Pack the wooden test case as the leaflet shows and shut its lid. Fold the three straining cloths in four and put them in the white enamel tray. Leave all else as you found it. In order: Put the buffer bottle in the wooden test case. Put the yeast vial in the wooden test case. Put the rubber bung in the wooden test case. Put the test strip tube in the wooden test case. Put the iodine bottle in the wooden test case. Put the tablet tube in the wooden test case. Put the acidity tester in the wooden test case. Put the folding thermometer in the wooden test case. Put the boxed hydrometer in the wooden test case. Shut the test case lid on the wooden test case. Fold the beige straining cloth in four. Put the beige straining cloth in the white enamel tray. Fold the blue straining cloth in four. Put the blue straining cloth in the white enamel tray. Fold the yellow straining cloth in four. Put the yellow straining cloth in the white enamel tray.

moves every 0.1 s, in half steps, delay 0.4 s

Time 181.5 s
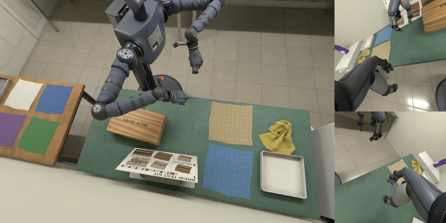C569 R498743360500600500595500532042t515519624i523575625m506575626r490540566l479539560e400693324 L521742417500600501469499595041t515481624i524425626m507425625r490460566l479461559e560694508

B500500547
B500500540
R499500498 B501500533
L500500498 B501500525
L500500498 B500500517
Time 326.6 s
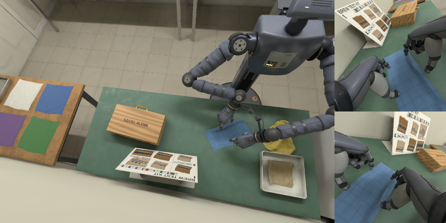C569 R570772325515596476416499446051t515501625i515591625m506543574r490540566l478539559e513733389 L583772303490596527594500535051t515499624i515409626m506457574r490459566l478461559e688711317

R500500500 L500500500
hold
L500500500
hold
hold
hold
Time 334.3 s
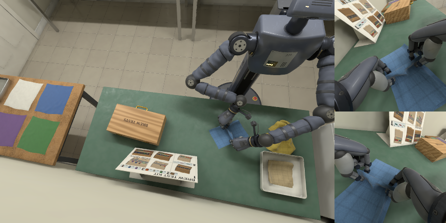C569 R571785324513595473410500456000t516539623i516554624m507545563r490543556l478541551e518740389 L580785302492596528596500528000t517461622i516445624m506455563r490457556l478458551e680722321

R500436502501496502500t499501500m500499502r500499502l501500501 L500438498500498500500
R500440500501494502500m500499503r500499503l501499502e492476482 L500440498500498500500t499496499
R501444496500494500500m500499503l501499502e493476480 L503444497500498500500
R504446493500496500500t500502500r500499502 L507446496500498500500i500505498e513462489
R509450490500492500500m500500502l500500501 L512450493500496500500t500495499
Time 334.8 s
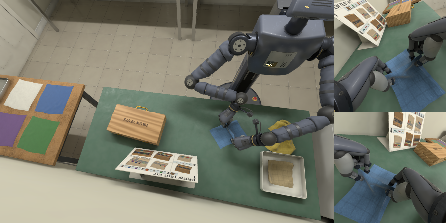C569 R570774324514596474411500454000t516539623i517555624m507545563r490543556l478541551e516738388 L580775302492596528596500529000t516461622i517445624m506455563r490457556l478458551e682717319

R512454484500488500500 L517454490500492500500
R516462477500484500500 L522462487500486500500
R519466472500478500500t500502499i500498499 L527466484500482500500
R522470468500476500500 L533470481502478500500
R523474464500476500500 L538472478502476500500
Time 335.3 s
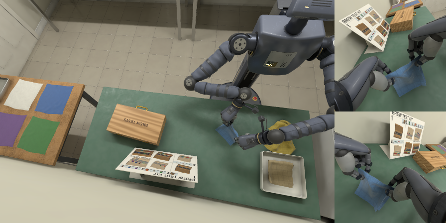C569 R571759322515596475415500448000t516539624i517555625m507544567r490541560l479540554e515732382 L582760301491596527595500532000t516461623i516445624m506455563r490457556l478458551e686708316

R526476463500476500500 L542476479500478500500
R527476463500476500500 L543478477500478500500
R528476462500476500500 L541478477500478500500
R526478461498478500500 L541478477500478500500e538476505
R526480461498478500500 L541478475500478498500e534472504
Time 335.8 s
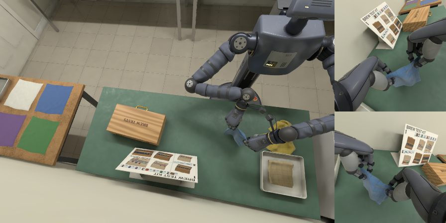C569 R577751314520596479428500431000t516539623i516555624m507544568r490541560l478540554e517729376 L591751295485596526587500550000t516461623i516445624m506455563r490457556l478458551e695701315

R528482460500476500500e509488473 L541480475500478498500
R531484458500480500500 L542484473500478500500
R530486454498484500500t500503499i501497499 L541484467498480501500
R532494454496486499500t500502500 L542492465498484501500
R534494455496488501500i500498500 L540492464498488501500
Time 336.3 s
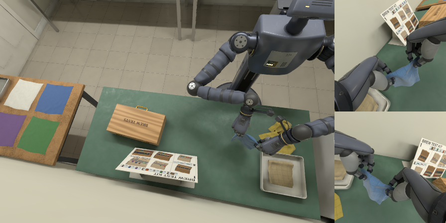C569 R585745303524596484445500417000t516539623i516555624m507544568r490541560l478540554e520725369 L602745289481596522574500567000t516461623i516445624m506455563r490457556l478458551e706695316

R534498453496490501500 L540494462498490501500
R535498449496490501500 L541496459498490501500
R535498449496490501500t500503499i501496499 L542500457498488501500
R535498451496490501500 L539500458498488501500
R533498450496490501500t500504499 L539498458496490501500
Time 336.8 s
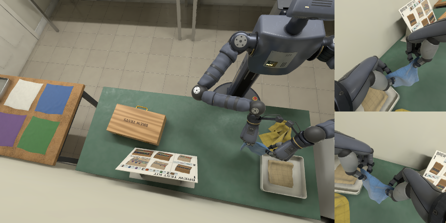C569 R594742290525596486458498409000t516539624i516555625m507544568r490541560l478540554e526723361 L613742279476596517562502578000t516461623i516445624m506455563r490457556l478458551e715693318

R535498451496490501500t500505498i500495498m500500499r500500499e531488473 L540496456496490501500
R535500451496490501500t500506498i501494498m500500498l500500499 L542498457498488501500
R535498451496490501500t500507498i501493498m500500497r500501498l500501498 L542498457497488503500
R535498451496490501500t500509497i501492497r500501498 L539498458495490503500e513494505
R535498451496490501500i501492497m500501498r500501498l500501498 L539500458496490501500e509498504
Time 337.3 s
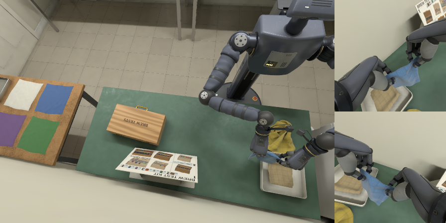C569 R604742276526596486467495406000t516539624i517554625m507544568r490541560l478540554e535722352 L624742267473596511554505584000t516461623i516445624m506455563r490457556l478458551e721694320

R533502450498490500500m500501498r499501498 L540500456498488501500e507504504
R529504447496490499500 L537504458498488501500e507502504
R527510449496490501500 L533510457496490501500
R527510449496492501500 L532510454496490501500
R525512448494492501500 L530512454496492501500
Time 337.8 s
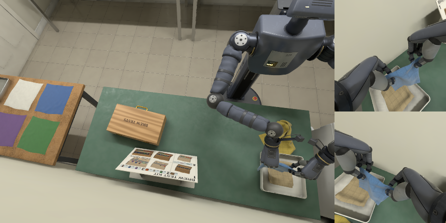C569 R613741262526595486477492403000t516539624i516554625m507545564r490543557l478542552e546719345 L636741254470595505544509589000t516461623i516445624m506455563r490457556l478458551e725694322

R523518450494494501500 L528516453495492503500
R521520448494494501500 L524520452493492502500
R519522447494494501500e548486489 L524522452494492501500
R518522453494494501500 L523520458496494501500
R514518460496496501500 L517516463496494501500
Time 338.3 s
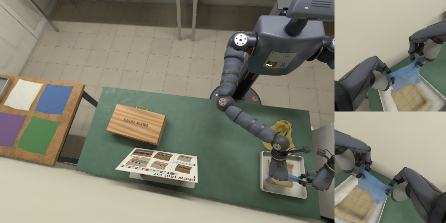C569 R621745247527595485486488402000t516539624i516554625m507545563r489543556l478542551e558717339 L645744242469595500536512593000t516461623i516445624m506455563r490457556l478458551e725696322

R511514470496496499500 L515514471
R508510477e528486495 L511508480498496501500
L504504491
R499500498
R498500501500500502500t500508498i501493498 L500500500
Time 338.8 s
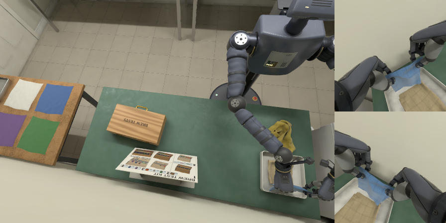C569 R627750234527595482491484402000t516539624i516554625m507545563r489543556l478542551e572714336 L650750230468594494530517594000t516461623i516445624m506455563r490457556l478458551e720700320

Rt500505499i501496499
Rt500504499i501497499m500499502r500499502l501499502
Ri501496499m500499503r500499503
Ri500496499m500499503l501499502 L502498500
Rm500500502
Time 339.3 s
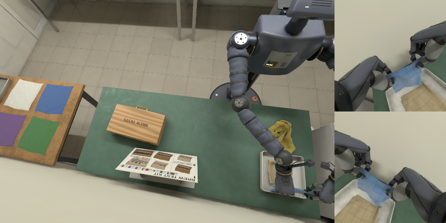C569 R627751232527594481492483402000t516539624i516554625m507545563r489543556l478542551e576712335 L651750228467594492528518594000t516461623i516445624m506455563r490457556l478458551e719701320

Rt500505499r500500501l500500501
Ri501495498
Rt500507498i501494498
Rt500508498i501493498m500500499r500500499l501500499
Rt500509497i501492497m500500498r500500498
Rt500510497i501490497m500501497r500501497l500501498
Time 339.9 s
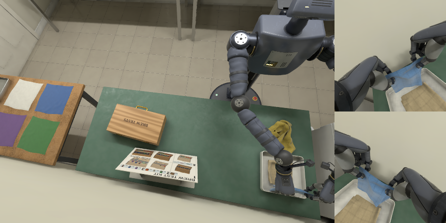C569 R627751232527594481492483402000t516539624i516554625m507544567r490542559l478540554e576712335 L651750227467594492528518594000t516461623i516445624m506455563r490457556l478458551e719701320

Ri502489496
Rt501511496r500501498l500501498
Rm500500499
hold
Rt500512496
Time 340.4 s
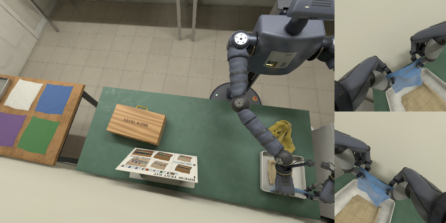C569 R627751232527594481492483402000t516539625i516554626m507545564r490542557l478541552e576712335 L651750227467594492528518594000t516461623i516445624m506455563r490457556l478458551e719701320

hold
R498504500 L500504500
R498512501 L502510500
R499518504e491502504 L503516503
R499520506498500500500e485502502 L504520507
R499518512496500499500e478512505 L505520512498500500500
R501518523494500499500e468520506 L505516520494500501500
R502514527492500500500 L506514526493500502500
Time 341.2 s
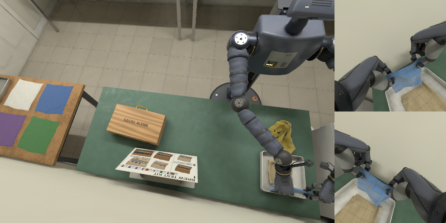C569 R627753232527594482492483402000t516539625i517554626m507545563r490543556l478542551e576712335 L651752228467594492528518594000t516461623i516445624m506455563r490457556l478458551e719702320

R504512528494500501500 L505512528493500502500
R504514526494500501500 L506514526493500502500
R504516526 L506516524495500503500
R503518523496500499500 L506518524496500501500
R503518521496500501500 L504518524
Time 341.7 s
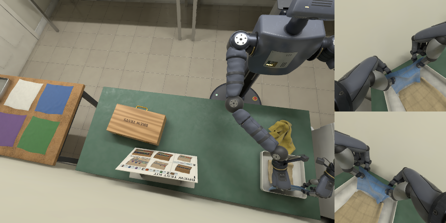C569 R628757237528593477492478403000t516539625i517554626m507545563r490543556l478542551e569716337 L652757232466594489528522593000t517461623i516445624m506455563r490457556l478458551e723704322

R503520523 L505518522498500501500
R501518521498500500500 L505520522498500501500
R503520521496500499500 L505518522498500501500e516510512
R503520521496500501500 L505518522496500501500e516512512
R503520523 L505520522
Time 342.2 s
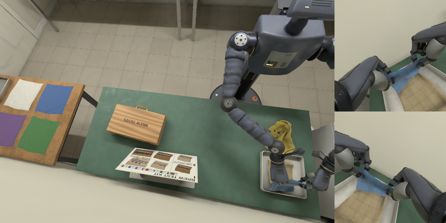C569 R629762243527592473492474404000t516539625i517554626m507545563r490543556l478542551e564722340 L654762238465593485528526592000t517461623i516445624m506455563r490457556l478458551e730707326

R503518521498500500500 L505520522498500501500
R503520521496500499500 L505518522498498501500
R503520521496500501500 L505520522496500501500
R503520521496500501500 L505520522496500501500
R503518521e491512510 L505518522498500501500
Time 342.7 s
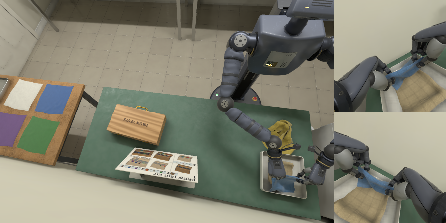C569 R630767249527592470492471405000t516539625i517554626m507545563r490543556l478542551e561727343 L655767244465592482528529592000t517461623i516445624m506455563r490457556l478458551e734711330

R503520523496500499500e489512512 L504518524498500501500
R503518523496500501500e492518515 L505520522496500501500
R503518523496500501500e494520515 L505520522496500501500
R503518521 L505518522496500501500
R503518519496500499500 L505516520496500501500
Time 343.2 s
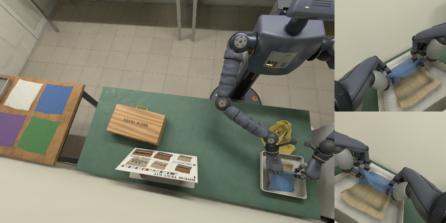C569 R631773255527590467492468406000t516539625i517554626m507545563r490543556l478542551e559732347 L656772250463591479527532591000t517461623i516445624m506455563r490457556l478458551e738717335

R502518519496500501500 L506516518496500501500
R501512515 L502512515498500501500
R502510511498500500500 L503510511
R501506506 L502506507
hold
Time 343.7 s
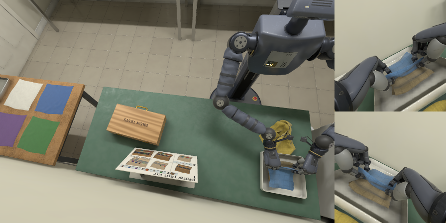C569 R632778261527589463492464407000t516539625i517554626m507545563r490543556l478542551e557737351 L657778256463589475527536589000t517461623i516445624m506455563r490457556l478458551e740724340

hold
hold
R500500502502500500500t500509497i501491497m500500501r500500501l500500501 Lt499497499i501504499m500500501l501501500
R500498502504500501500t500501499i500499499m500500502r500499502l501498503 L501498502502500500500t499502500i500498500m500500502r500502504l500500502
R501498504506500499500t499493500i499508500m499500506r500498505l501497505 L501498502504500499500t498508501i499493501m500501507r500504505l501503505
R501498504506500499500t500491500i499510500m499499509r500498508l500499504 L501498504507500498500t498509501i498491501m500501510r500501505l500502505
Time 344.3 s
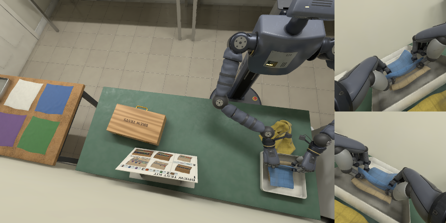C569 R633780263527589462492463408000t516539625i517554626m507545563r490543556l478542551e557740352 L657780258462589474527537589000t517461623i516445624m506455563r490457556l478458551e741726343

R501498504506500499500t500491500i499510500l500499503 L499500506509500498500t499507501r500500503
R503498505506500499500t500496500i499505500m500499504r500499505 L499500506507500498500m500500505r500500502l500500502
R503498505506500499500r500500502l501500502 L499500506507500498500r500500502l501500502
R503498505508500500500m500500501l501500502 L499498504506500499500r500500502
R501498504508500500500 L501498504506500499500r500500502l500500502
